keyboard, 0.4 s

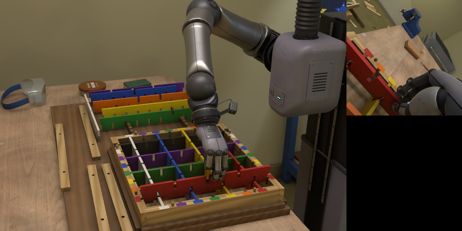R 95 541 904, -3 100 -7, 26 -6 -96, 1, tips 12 32 104, 21 45 105, 4 46 105, -8 29 52. Base. Camera 636, 0 40 92, 100 0 0

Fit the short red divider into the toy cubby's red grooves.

> a1 f6 w1 x1
